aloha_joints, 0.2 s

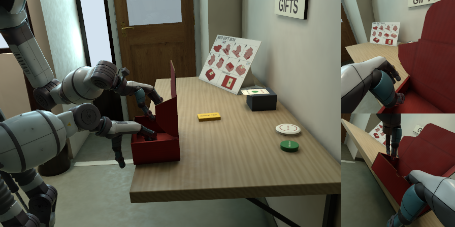R joints 18 39 -43 116 14 -44 23, 527 -70 6, 22 11 -97, 81 53 24, 103, tips 21 -4 153, 29 119 155, 6 121 154. L joints 15 17 -32 119 -23 -88 102, 589 112 84, 45 -25 -86, -51 -86 -1, 41, tips 21 -27 153, 30 -88 155, 6 -89 154. Torso joints 552. Base. Camera 699 -1012 517, -4 93 -36, 100 2 -7
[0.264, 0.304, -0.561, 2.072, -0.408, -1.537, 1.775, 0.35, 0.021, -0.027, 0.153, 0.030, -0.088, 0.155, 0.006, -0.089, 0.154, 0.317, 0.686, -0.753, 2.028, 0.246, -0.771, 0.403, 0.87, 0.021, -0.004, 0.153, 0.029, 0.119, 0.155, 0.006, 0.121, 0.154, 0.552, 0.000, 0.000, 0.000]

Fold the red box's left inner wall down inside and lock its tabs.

[0.242, 0.396, -0.551, 2.113, -0.336, -1.350, 1.789, 0.41, 0.021, -0.023, 0.153, 0.030, -0.092, 0.155, 0.006, -0.093, 0.154, 0.360, 0.678, -0.780, 1.996, 0.303, -0.846, 0.390, 0.74, 0.021, -0.003, 0.153, 0.029, 0.120, 0.155, 0.006, 0.104, 0.157, 0.550, 0.000, 0.000, 0.000]
